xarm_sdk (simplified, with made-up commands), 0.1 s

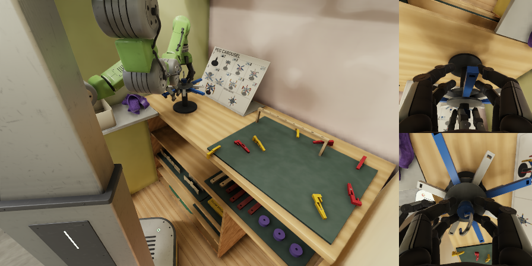R 559 -316 166, 0 0 -100, 40 -92 0, 31, tips 19 -23 146, 18 23 146, -18 21 146, -18 -21 146. L 486 -248 118, 32 -30 -90, 68 73 0, 38, tips 18 27 147, 18 -27 147, -18 -27 147, -18 27 147. Base. Camera -444 -316 558, 80 -7 -60, -8 -100 0
right.set_servo_cartesian([558.8, -316.5, 166.0, -179.8, 0.2, 23.6])
right.set_gripper_position(206)
right.move_thumb(18.8, -23.1, 146.4)
right.move_index(18.4, 23.4, 146.1)
right.move_middle(-18.4, 20.7, 145.6)
right.move_ring(-18.4, -21.1, 145.6)
left.set_servo_cartesian([486.5, -247.7, 118.3, 179.7, 25.9, 136.7])
left.set_gripper_position(255)
left.move_thumb(18.4, 27.0, 146.8)
left.move_index(18.4, -26.8, 146.7)
left.move_middle(-18.4, -26.8, 146.7)
left.move_ring(-18.4, 26.8, 146.7)
base.move(0.0, 0.0, 0.0)

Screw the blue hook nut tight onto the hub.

right.set_servo_cartesian([558.8, -316.4, 166.5, -179.8, 0.1, 23.8])
right.set_gripper_position(195)
right.move_thumb(18.0, -22.4, 147.0)
right.move_index(18.4, 22.4, 146.7)
right.move_middle(-18.4, 21.9, 147.1)
right.move_ring(-18.4, -22.1, 146.6)
left.set_servo_cartesian([486.2, -247.5, 118.4, 179.7, 25.9, 136.7])
left.move_thumb(18.4, 27.1, 146.8)
left.move_index(18.4, -26.8, 146.9)
left.move_middle(-18.4, -26.8, 146.9)
left.move_ring(-18.4, 26.8, 146.9)
